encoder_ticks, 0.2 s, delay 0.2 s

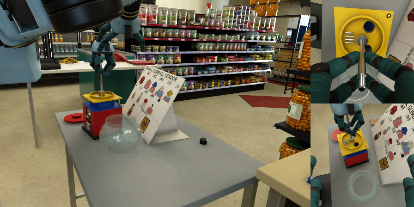R joints 113 78 -94 135 -55 54 -114, 365 -99 396, 16 73 -66, 98 -21 0, 112, tips 19 -70 129, 19 69 130, -19 69 130, -19 -70 129. L joints 120 41 -112 124 -73 77 87, 367 113 269, 0 0 -100, 98 17 0, 1, tips 19 8 130, 19 -9 130, -19 -4 130, -19 5 130. Torso joints 702. Base. Camera 81 -807 432, 49 82 -30, 87 -50 3
3338,2940,982,3589,1420,2667,755,112,19,-70,129,19,69,130,-19,69,130,-19,-70,129,3408,2518,773,3463,1222,2921,3035,1,19,8,130,19,-9,130,-19,-4,130,-19,5,130,702,0,0,2048

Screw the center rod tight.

3337,2940,981,3589,1419,2667,755,112,19,-70,129,19,69,130,-19,69,129,-19,-70,129,3368,2564,824,3517,1194,2957,2354,0,19,-18,113,19,29,101,-19,33,99,-19,-31,100,703,0,0,2048
